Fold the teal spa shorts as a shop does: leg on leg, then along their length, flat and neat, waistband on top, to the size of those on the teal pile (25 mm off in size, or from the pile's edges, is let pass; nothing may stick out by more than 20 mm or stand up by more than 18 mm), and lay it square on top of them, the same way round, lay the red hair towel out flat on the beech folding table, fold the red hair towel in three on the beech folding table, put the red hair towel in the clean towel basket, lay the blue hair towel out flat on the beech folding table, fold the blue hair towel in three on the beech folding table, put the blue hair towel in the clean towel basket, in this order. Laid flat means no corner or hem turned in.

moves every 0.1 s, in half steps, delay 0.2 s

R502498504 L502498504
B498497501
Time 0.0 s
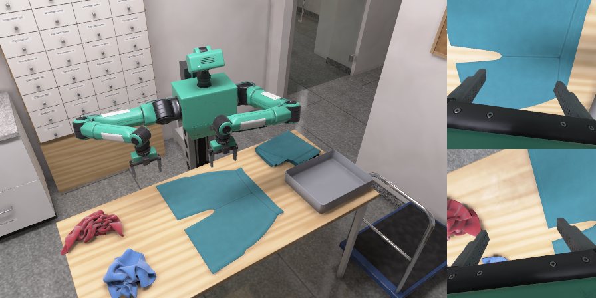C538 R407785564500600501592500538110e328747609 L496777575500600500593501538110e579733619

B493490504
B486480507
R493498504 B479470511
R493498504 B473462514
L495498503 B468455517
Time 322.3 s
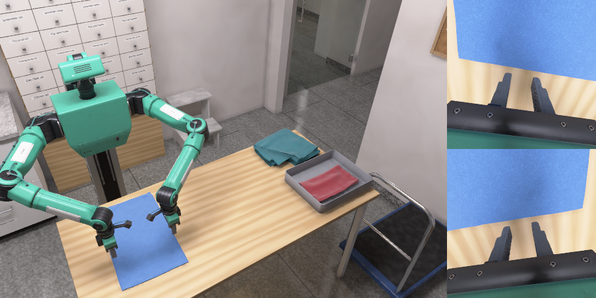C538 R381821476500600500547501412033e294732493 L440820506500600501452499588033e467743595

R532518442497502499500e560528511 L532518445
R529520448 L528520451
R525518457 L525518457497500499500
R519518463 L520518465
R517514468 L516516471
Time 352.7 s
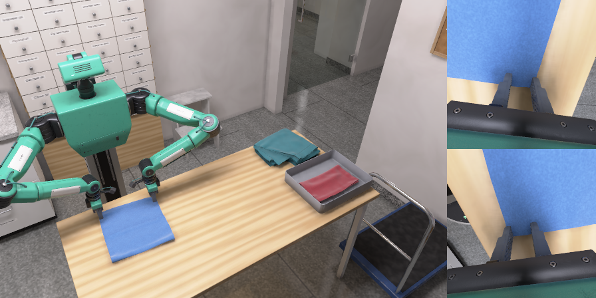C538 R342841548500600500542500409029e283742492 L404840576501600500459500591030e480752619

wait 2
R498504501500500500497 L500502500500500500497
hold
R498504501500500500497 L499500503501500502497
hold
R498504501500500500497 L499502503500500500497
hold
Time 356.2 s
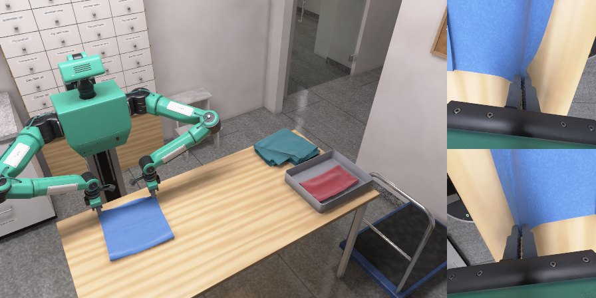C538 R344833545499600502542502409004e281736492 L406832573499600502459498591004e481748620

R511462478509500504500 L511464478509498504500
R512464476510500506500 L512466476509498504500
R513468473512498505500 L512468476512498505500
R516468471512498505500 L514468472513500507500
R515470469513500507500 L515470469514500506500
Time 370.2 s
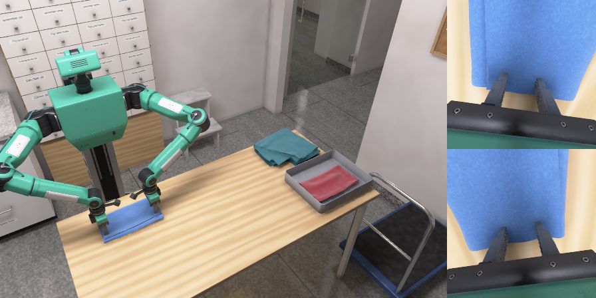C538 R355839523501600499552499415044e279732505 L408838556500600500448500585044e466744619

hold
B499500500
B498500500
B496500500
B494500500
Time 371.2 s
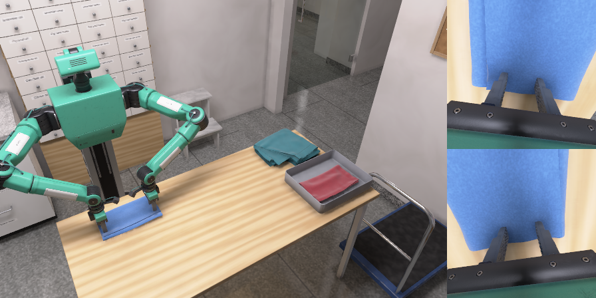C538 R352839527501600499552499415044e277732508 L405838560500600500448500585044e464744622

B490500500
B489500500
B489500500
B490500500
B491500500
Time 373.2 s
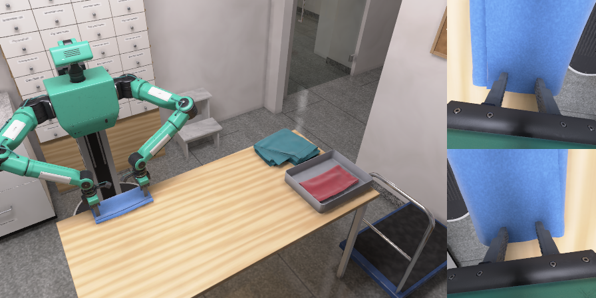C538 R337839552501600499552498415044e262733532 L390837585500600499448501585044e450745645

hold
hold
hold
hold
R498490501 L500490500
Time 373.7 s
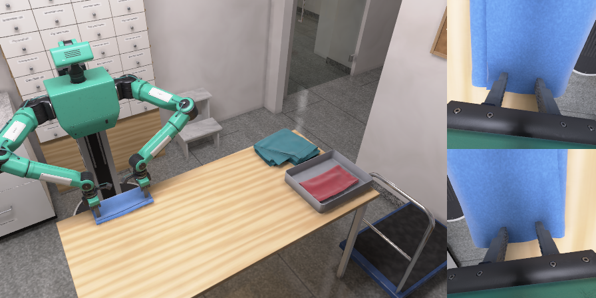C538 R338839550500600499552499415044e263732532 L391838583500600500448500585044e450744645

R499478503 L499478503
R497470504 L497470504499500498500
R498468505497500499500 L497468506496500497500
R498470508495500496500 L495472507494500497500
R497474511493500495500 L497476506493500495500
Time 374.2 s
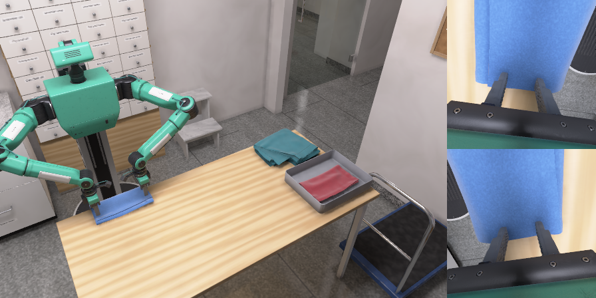C538 R338835550500600499552499415044e261730532 L391834583500600500448501585044e450743646

L496486505
hold
hold
hold
hold
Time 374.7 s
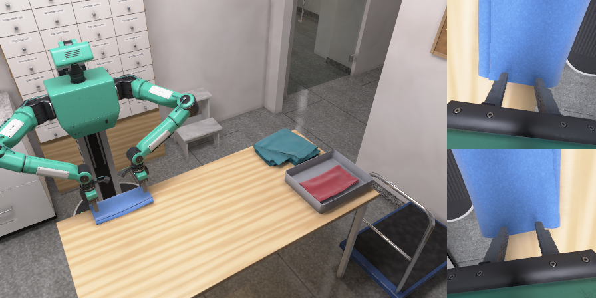C538 R337831552503600496552495415044e259727532 L390830584503600496448505585044e451740647

L499498503
R496496505497500499540 L498496505497500499540
R494492510494500497540 L494494510494500497540
R491490516489500492540 L491490516487500493540
R489488522485500490531 L486486521484500491520
R486488525481500490500 L485486524480500488500
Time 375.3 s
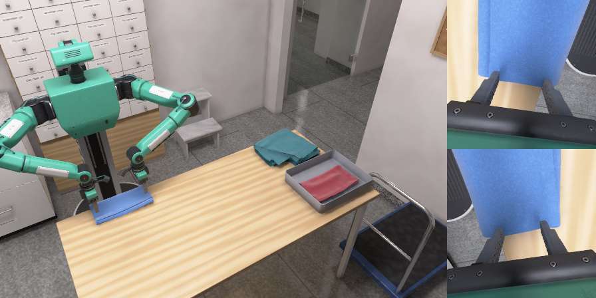C538 R337830552504600494552493415069e259727532 L390829585504600494448507585080e451739648

R486488528477500487500e486520499 L485490526479500486500
R484492529476500485500e483534498 L485492526478500485500e498502496
R485496526476500485500 L484496525476500485500e495504491
R485498524476500485500 L485498522476500485500
R488502524476500485500 L487502523476500485500
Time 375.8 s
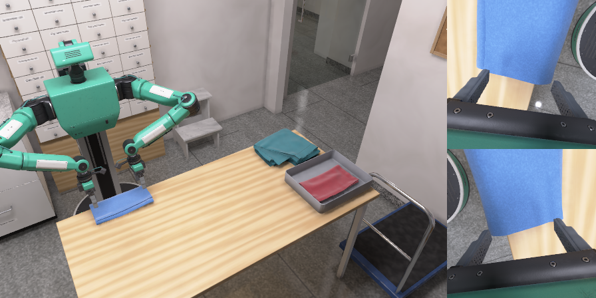C538 R334828559515596476550472418100e255729532 L387827591515596476450528582100e452739649

R489506522477500487500 L488504520476500485500
R490506519480500488500 L490506519479500486500
R491506514483500489500 L491506514483500489500
R495506512486500491500 L492506511486500491500
R496504509491500496500 L495504507493500495500
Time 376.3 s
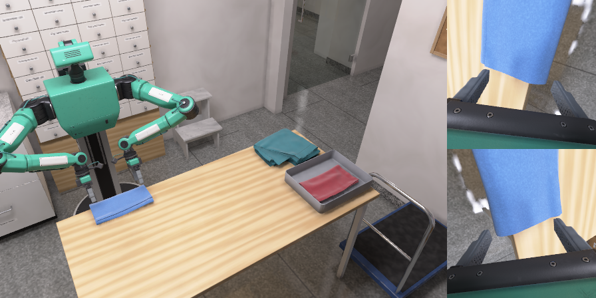C538 R331829564526586457545450426100e257737531 L383828596527586457455551573100e450744646

L498502505496500497500
L499500503
hold
hold
hold
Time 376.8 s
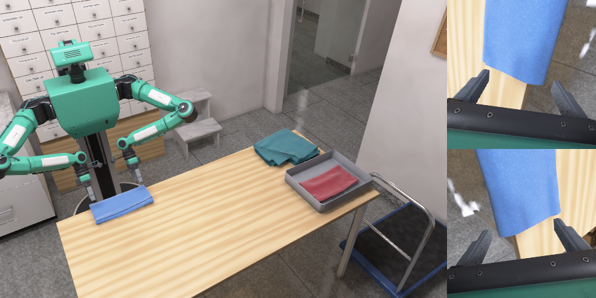C538 R330830565530582451543443430100e259741531 L382829598530582451457557570100e449748645

hold
L500498500
R499500503499500498500
hold
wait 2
R500502500 L500502500
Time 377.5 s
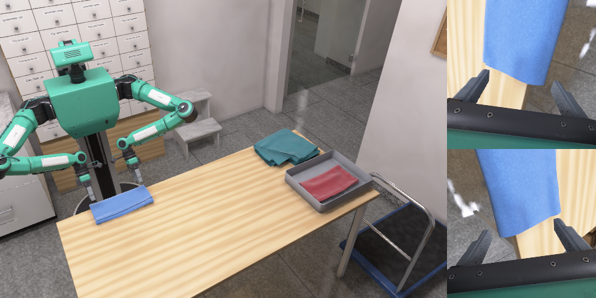C538 R330830565530582451543443430100e258742531 L382829597530582451457557570100e449747645

R502506499 L500508500
R501512497 L502512499
R503514496 L501514497
R503518496e506504499 L503518496
R503520494 L503522494
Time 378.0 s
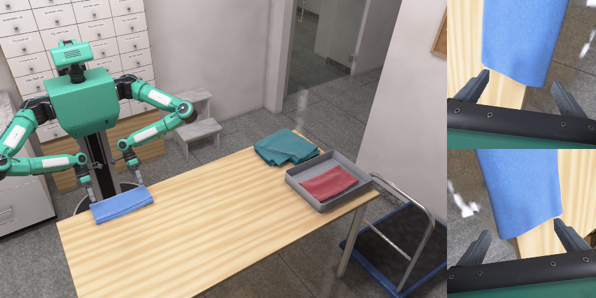C538 R330832565530582451543443430100e258743531 L383831597530582451457557570100e449749645

R505520493 L505522493e496508497
R505522493 L505520493e495504496
R505522493 L507522492
R506524490 L507524492
R508520489 L508522489
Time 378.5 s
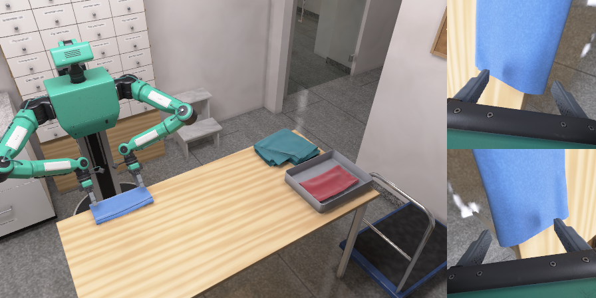C538 R331838563530582451543443430100e260745532 L384837595530582451457557570100e448751644

R508518489 L508518489
R509514486 L509514486
R511508483 L509508484
R511500483 L509500484
R509492486 L509492486
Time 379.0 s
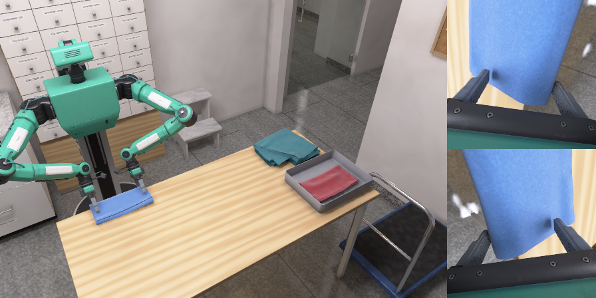C538 R334843559530582451543443430100e261748532 L386842591530582451457557570100e448754644

R505482493 L507482492
R503474496 L503474496
R500472500 L500470500
R500472500e502474499 L500472500
R500472500e499474498 L501474497
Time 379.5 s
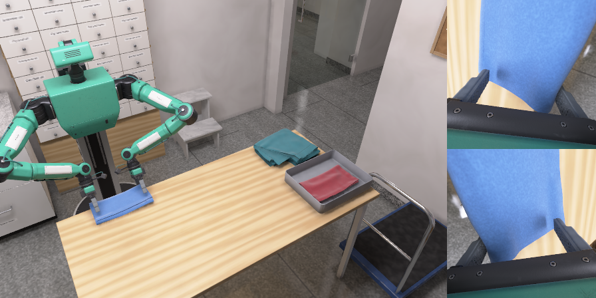C538 R336839556530582451543443430100e260746532 L388838588530582451457557570100e448751645

R502474499 L501474497
R501478497 L502476499e502478499
R501480497 L501480497
R501484497 L501486497
R502488499 L502488499
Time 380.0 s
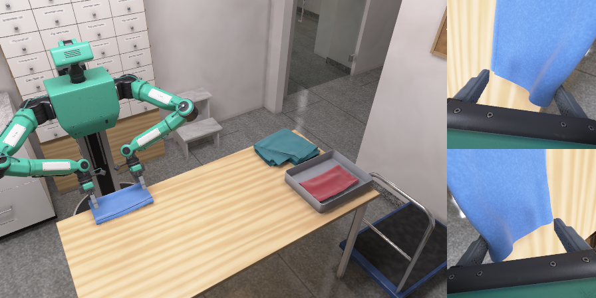C538 R336833555530582451543443430100e259740531 L389832587530582451457558570100e449746645

R502492499
L500496500
hold
hold
R494504510500500500460 L494504510500500500460
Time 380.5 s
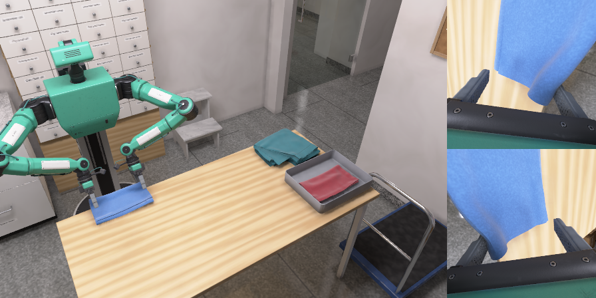C538 R336831555530582451543443430100e258738531 L389830587530582451457557570100e450744645

R491508516500500500460 L491508516500500500460
R490512519500500500460 L490510519500500500462
R491510516500500500479 L491510516
R492506511 L492506511
hold
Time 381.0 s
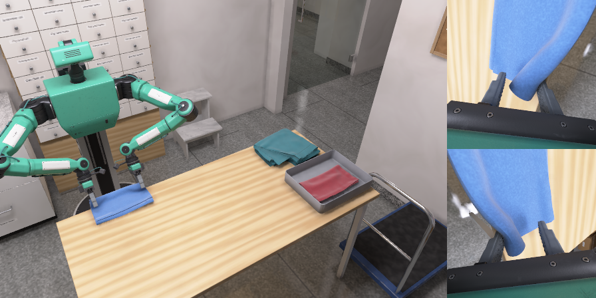C538 R335833557530582451543443430050e259740531 L387832589530582451457557570050e449746645

L499498503
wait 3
R497504506500500500460 L496506505500500500460
R494510510500500500460 L494512510500500500460
R496508509500500500460 L496508509500500500460
R499502503 L497502504500500500490
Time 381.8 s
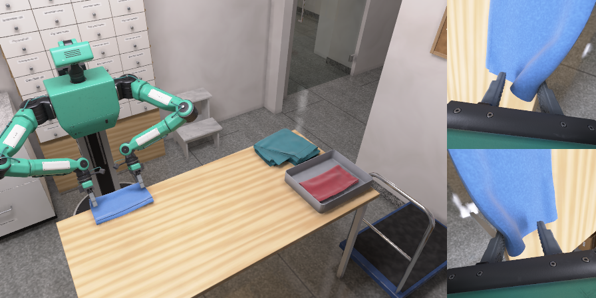C538 R334834559530582451543443430039e259742531 L387833590530582451457557570042e449747645

L498500501500500500495
L499498503500500500494
L499498503
hold
hold
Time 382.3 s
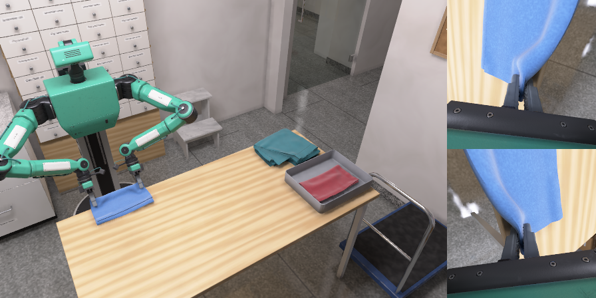C538 R334836559530582451543443430007e259743531 L386835591530582451457557570009e449749645

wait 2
R500486500501500502500 L500486500
R502472499 L502472499503500501500
R503460496504500503500 L503460496505500504500
R503456496506500503500e491452500 L503456494505500504500e506460508
R505450493506498503500e492444502 L507450492506500503500e506452506
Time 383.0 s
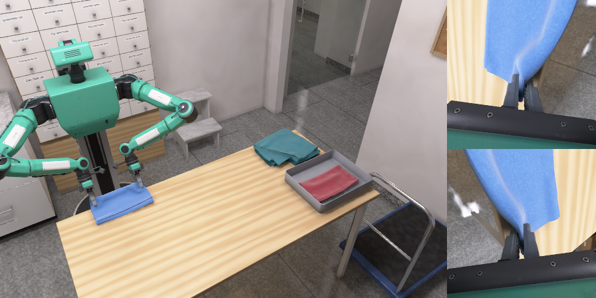C538 R334833559529582452543443430007e258741531 L386832591530583452457557570009e449747645

R506444490506498506500 L508444489506498503500
R509438484507500505500 L509438484507498505500
R513432477506500503500 L514434479507500505500
R518428470506500503500 L521428471506500503500
R521424464506500506500e484440513 L524424464506500503500e503440514
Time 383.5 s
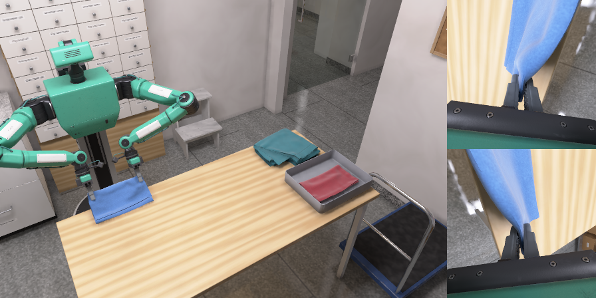C538 R336820556527586457545449427007e255728532 L388819588527586456455551573009e451735648

R526426456507500505500e489442513 L526426456507500505500
R528432451506500503500e490452512 L531432452507500505500
R532436446506500503500 L535438447506500503500
R535440443505500504500 L537442442506500503500
R539444438504500503500 L539444438
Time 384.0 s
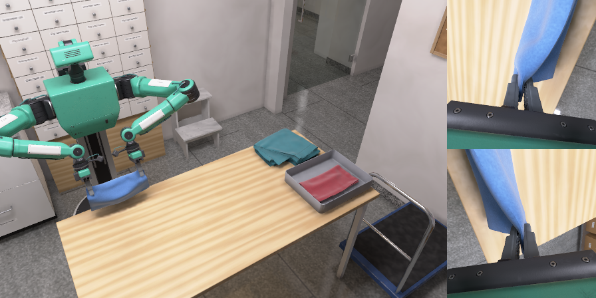C538 R342801545524589462547455424007e250713535 L395800578524589462453545576009e452721653

R541448433504500503500 L542448434504500503500
R542452430504500503500 L545454431504500503500
R544458429504500503500e530490502 L544458429504500503500
R544464429e537494501 L545466431
R544470429501500502500e540502499 L545470431501500502500
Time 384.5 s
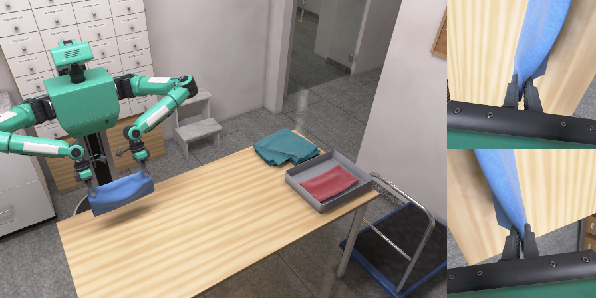C538 R352787528521592466548460422007e253708536 L406786560521591466452540578009e450716651

R542474430e544510497 L544476429
R544476429e546512498 L544478429503500501500
R544478429502500499500e552514499 L544478429
R544480429 L543480432
R541482433500500500500 L540484435
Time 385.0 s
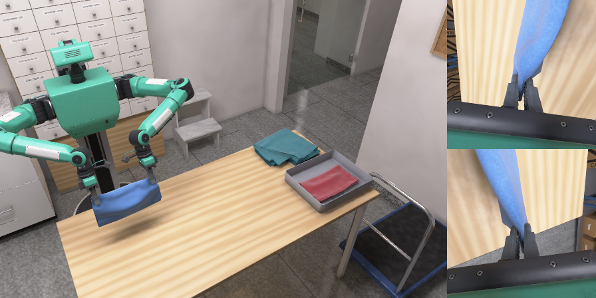C538 R364779508520592467548462421007e263708536 L418779541520593468452538579009e445716643

R538486439 L538486439
R532488446 L534488445
R530490450 L533490451
R526494456 L527494458500500500500
R523494463 L523496463
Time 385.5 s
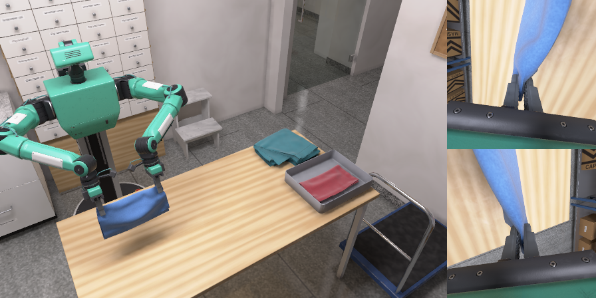C538 R375776492520593468548463421007e276712537 L428775524519593468452537579009e438719633

R520496469 L520496469
R515496476 L515496476
R508498489 L508498489
R502498499
R499496503 L499496503
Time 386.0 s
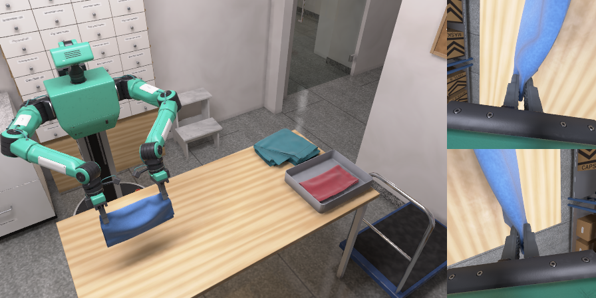C538 R382775480520593468548462421007e286716538 L435774513519593468452537579009e431722625

R497496504501500502500
hold
hold
hold
hold
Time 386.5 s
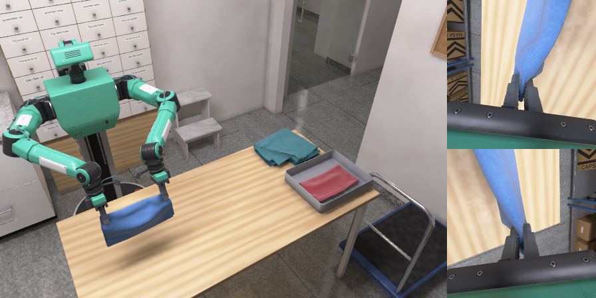C538 R382775480520593468548462421007e287717538 L435774512520593468452538579009e430722624

hold
hold
hold
hold
hold
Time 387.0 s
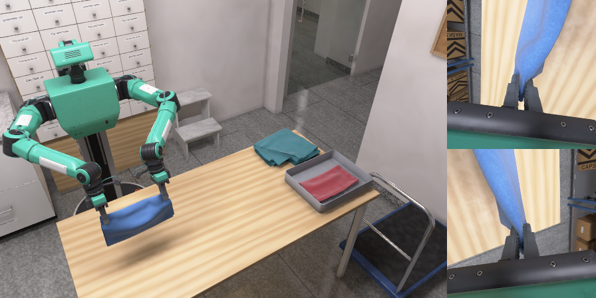C538 R382775480519593468548463421007e287717538 L435774512520593468452538579009e430722624

hold
hold
hold
hold
hold
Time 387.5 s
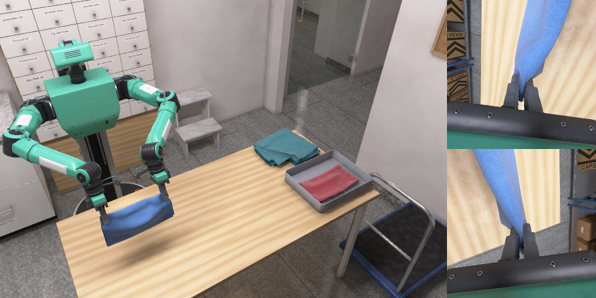C538 R382775480519593468548463421007e287717538 L435774512520593468452538579009e430722624

hold
B500501500
B501505500
B503510500
B504515500
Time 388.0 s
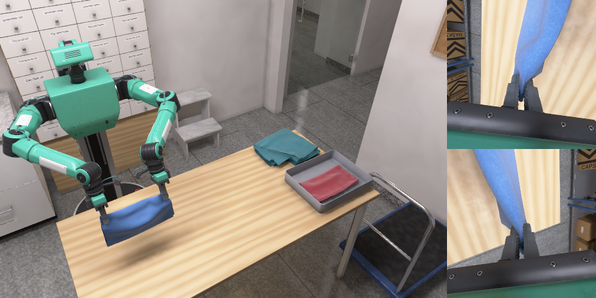C538 R382775480519593468548463421007e287717538 L435774512520593468452538579009e430722624

B505520500
B506525500
R500496504 B507530500
B508534500
B509539500
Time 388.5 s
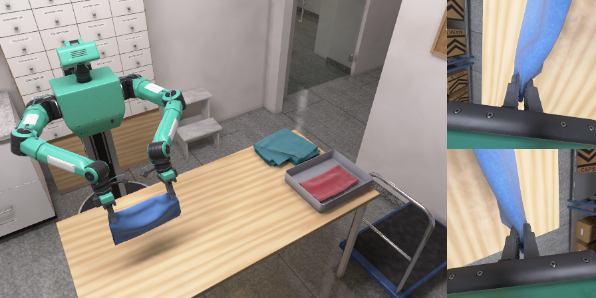C538 R391775482520593468548463421007e296717541 L444774515520593468452538579009e439722627

B510543501
B511547500
B512551500
B513555500
B513558501
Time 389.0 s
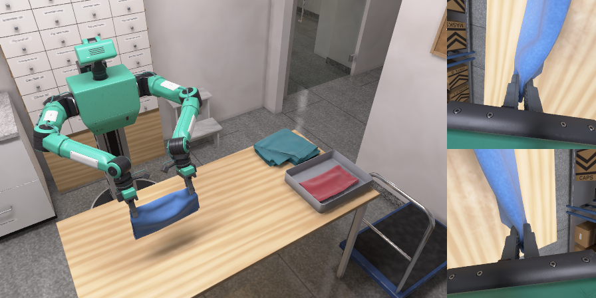C538 R411775489520593468548463421007e317717548 L465774522520593468452538579009e459722634

B514561501
B515564500
B516566500
B516568500
B517571501
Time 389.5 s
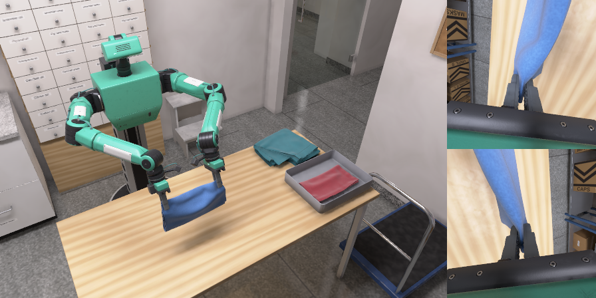C538 R442775500520593468548462421007e347717558 L495774532520593468452538579009e490722644

B517572500
B517573500
B517574501
B517575501
B518575500
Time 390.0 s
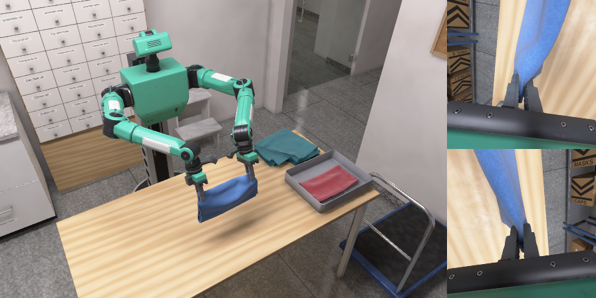C538 R479775512519593468549463421007e384717571 L532774545520593468452538579009e527722657

B518575500
B517574500
B517573501
B517572501
B517571500
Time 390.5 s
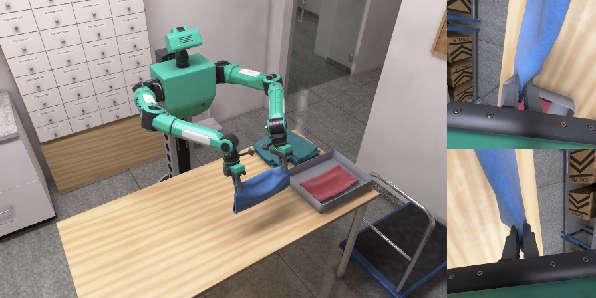C538 R518775525519593468549463421007e423717584 L571774558520593468451538579009e565722670

B516569500
B516567500
B515564500
B514561500
B513558501
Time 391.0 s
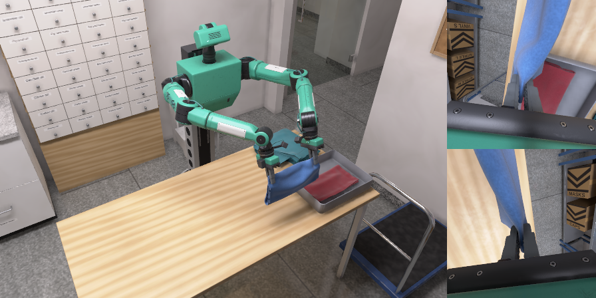C538 R551775537520593468549463421007e459717596 L604774569520593468451538579009e602722682

B513555501
B512551500
B511547500
B510543500
B510539500
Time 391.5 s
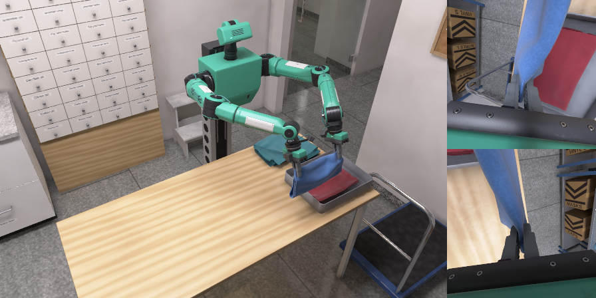C538 R584775548519593468549463421007e488717606 L637774581520593468451538579009e631722693

B509535500
B507530500
B505525500
B505521500
B504516500
